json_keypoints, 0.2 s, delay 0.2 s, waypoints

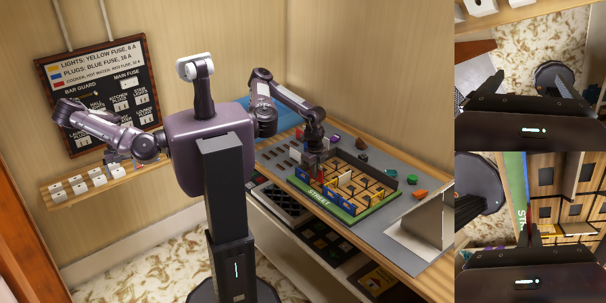R 109 -478 120, -10 -3 -99, 28 -96 0, 5. L 443 351 151, 0 0 -100, 0 -100 0, 110. Base. Camera -1098 226 1189, 80 -20 -56, -30 -95 -8
{"right": {"points": [120.5, -474.4, 239.5, 105.0, -466.1, 120.1, 112.1, -490.1, 120.2]}, "left": {"points": [443.4, 351.1, 270.7, 443.2, 285.9, 150.8, 443.2, 415.9, 150.7]}, "base": [0.0, 0.0, 0.000]}

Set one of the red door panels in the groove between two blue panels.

{"right": {"points": [106.2, -478.5, 199.3, 102.7, -469.1, 79.3, 108.4, -488.6, 79.3]}, "left": {"points": [443.2, 351.8, 270.5, 443.0, 286.7, 150.6, 443.1, 416.7, 150.4]}, "base": [-0.1, -0.1, 0.000]}
